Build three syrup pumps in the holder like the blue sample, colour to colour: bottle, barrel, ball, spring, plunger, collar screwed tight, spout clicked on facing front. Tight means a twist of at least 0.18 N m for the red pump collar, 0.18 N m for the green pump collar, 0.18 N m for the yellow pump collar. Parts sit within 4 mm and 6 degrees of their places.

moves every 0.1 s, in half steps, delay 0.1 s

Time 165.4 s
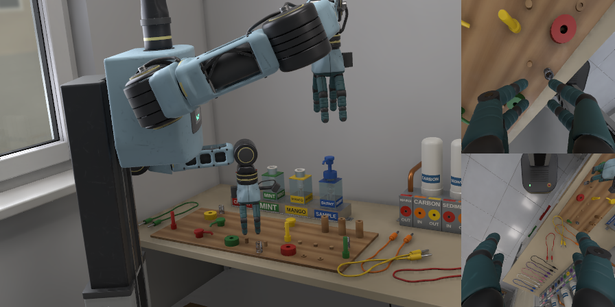C514 R548555562500600500502500600112t519434631i519566631m481566631r481434631e524511490 L501650640500600500499500400030t519523631i519477631m481477631r481523631e425589638

L497508473500498500500
hold
hold
L499500498
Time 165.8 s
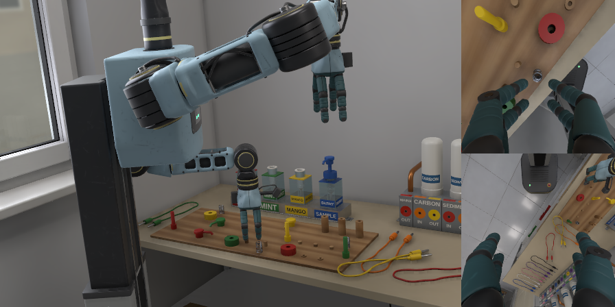C514 R548555562500600500502500600112t519434631i519566631m481566631r481434631e524511490 L501651635500600500500500400030t519523631i519477631m481477631r481523631e425589635

hold
L497504499
L496522502e500500506
L495542504e502500506
L495550504e504502505
L496544502
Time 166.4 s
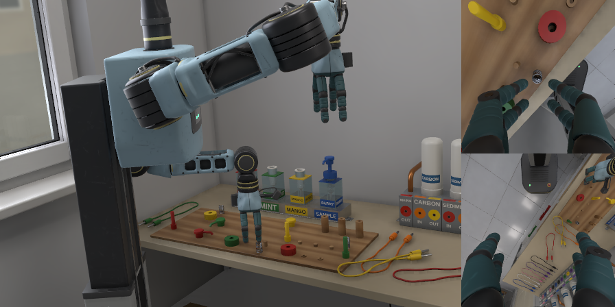C514 R548555562500600500502500600112t519434631i519566631m481566631r481434631e524511490 L501654636500600500500500400030t519523631i519477631m481477631r481523631e425589635

L496528502
L497514499
hold
Lt500494500i500505500m500506500r500496500
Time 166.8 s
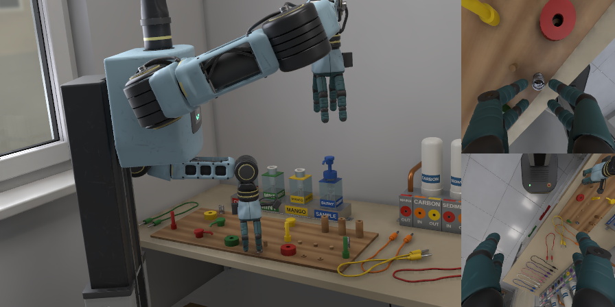C514 R548555562500600500502500600112t519434631i519566631m481566631r481434631e524511490 L501660636500600500500500400030t519523631i519477631m481477631r481523631e425590636

hold
Li500505500r500496500
Lt500494500i500505500m500506500r500496500
Lt500494500i500505500m500506500r500496500
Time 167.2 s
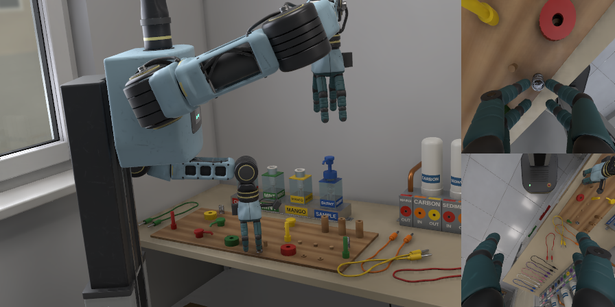C514 R548555562500600500502500600112t519434631i519566631m481566631r481434631e524511490 L501660636500600500500500400020t519518631i519481631m481482631r481520631e425590635

Lt500494500i500505500r500496500
Lt500500499i500501500m500505500r500496501
Lr500496500
Lt500501499i500501499r500495500
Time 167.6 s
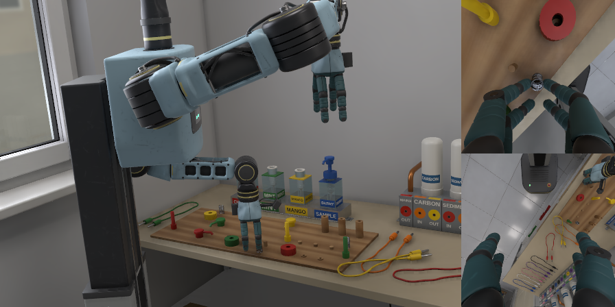C514 R548555562500600500502500600112t519434631i519566631m481566631r481434631e524511490 L501660636500600500500500400016t519514632i519482632m481488631r481516631e425590635

Lt500497499i500505498m500502499r500498499
Lt500493498i500509497m500506497r500494497
Lt500490497i500514495m500511495r500491496
Lt500490497i500515495m500512495r500490496
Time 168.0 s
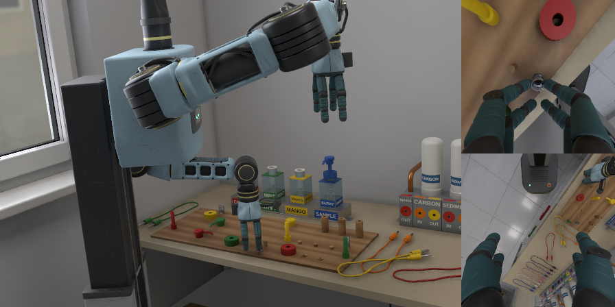C514 R548555562500600500502500600112t519434631i519566631m481566631r481434631e524511490 L501660636500600500500500400015t519515631i519483631m481491631r481512630e425590635

Li500515494m500508496
hold
hold
hold
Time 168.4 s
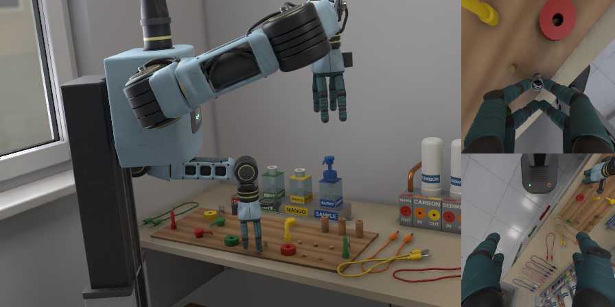C514 R548555562500600500502500600112t519434631i519566631m481566631r481434631e524511490 L501660636500600500500500400013t519513631i519484631m481496629r481508629e425590635

hold
L498500501
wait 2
L500468506
L499438518499502503500
L498418548500504504500
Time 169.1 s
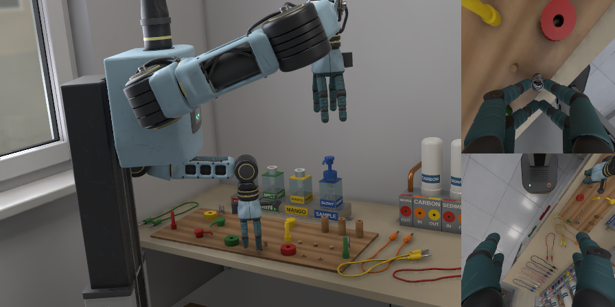C514 R548555562500600500502500600112t519434631i519566631m481566631r481434631e524511490 L501658637500600500500500400013t519513631i519484631m481496628r481508629e425590636

L497418581499508509500
L498424609500510511500
L499430624500512511500e525496570
L498436631502512510500e528494573
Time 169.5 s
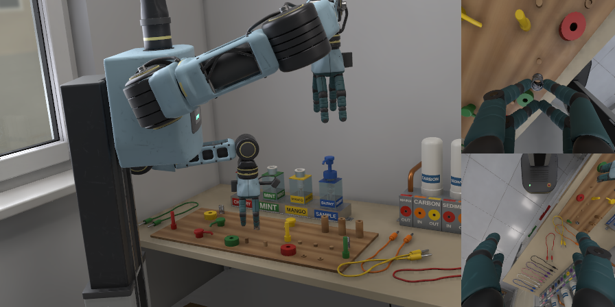C514 R548555562500600500502500600112t519434631i519566631m481566631r481434631e524511490 L500645649496600500497500400013t519513631i519484631m481496628r481508629e426589641

L499440633502510510500e531490574
L498444635503510512500e530478587
L498446635503510512500e526456608
L496448636503510512500e521430623
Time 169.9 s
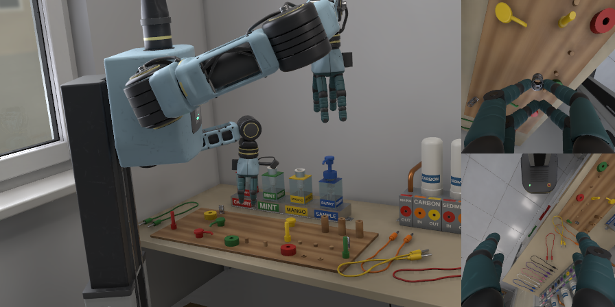C514 R548555562500600500502500600112t519434631i519566631m481566631r481434631e524511490 L500636671490599501491500400013t519513631i519484631m481496628r481508629e430587653

L498448637502510510500e522424616
L498450637502512510500e528434594
L500452636504512509500e535448574
L498454635504512509500e541456561
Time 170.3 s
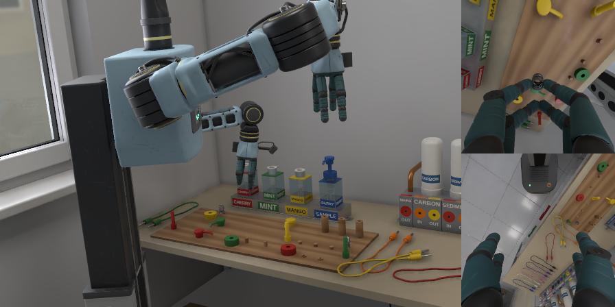C514 R548555562500600500502500600112t519434631i519566631m481566631r481434631e524511490 L500628693484599502484499401013t519513631i519484631m481496628r481508629e434577671

L498456635504510509500e545458555
L497458638505510511500e548456554
L497460638505510511500e554452551
L497464640505512511500e557448550
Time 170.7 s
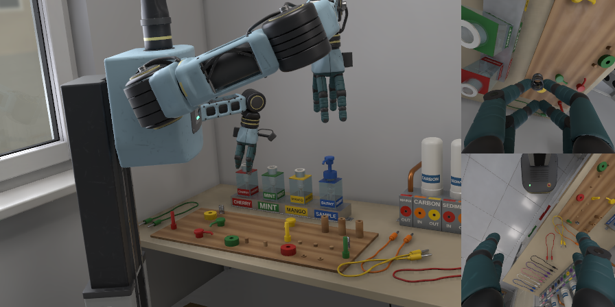C514 R548555562500600500502500600112t519434631i519566631m481566631r481434631e523511490 L500622716478598504479499402013t519513631i519484631m481496628r481508629e441570681

L497468640506512510500e565446547
L497478638506512510500e573442545
L496490632506510510500
L494510600505508507500
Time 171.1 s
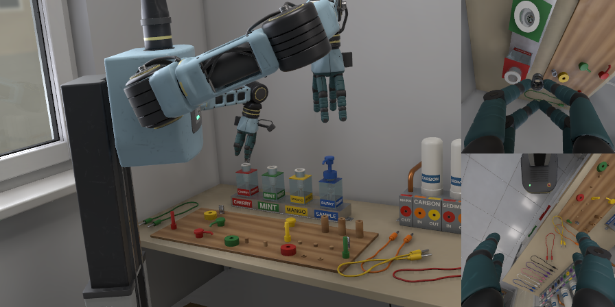C514 R548555562500600500502500600112t519434631i519566631m481566631r481434631e523511490 L500617738473596507473499404013t519513631i519484631m481496628r481508629e451561689

L493526566506506504500
L492526532
L494518511
hold
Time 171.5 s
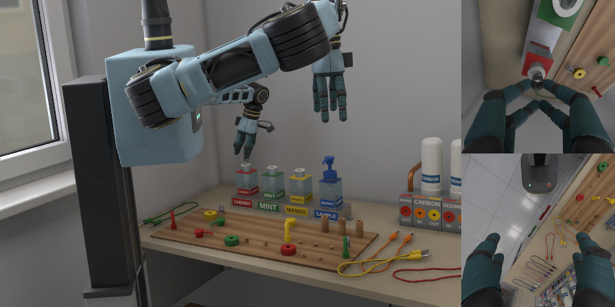C514 R548555562500600500502500600112t519434631i519566631m481566631r481434631e523511490 L500621749471595509470500405013t519513631i519484631m481496628r481508629e460556692

hold
hold
hold
hold
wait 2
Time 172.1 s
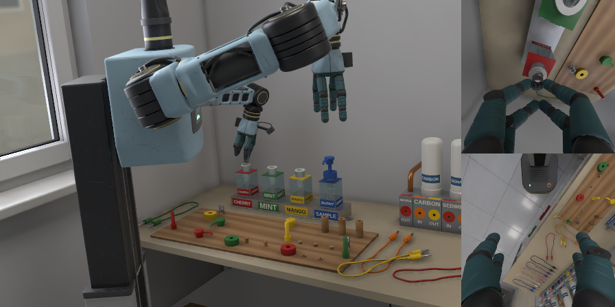C514 R548555562500600500502500600112t519434631i519566631m481566631r481434631e523511490 L500621749471595510469501405013t519513631i519484631m481496628r481508629e460556692

L496496495
hold
hold
L497498497
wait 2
L495500498
L492504501
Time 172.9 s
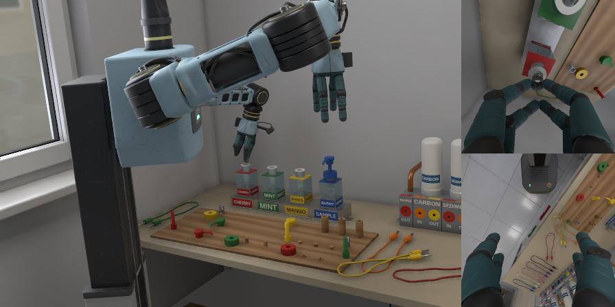C514 R548555562500600500502500600112t519434631i519566631m481566631r481434631e523511490 L499621749471595510469501405013t519513631i519484631m481496628r481508629e460556692

hold
hold
L497504497500500500500
L498506496
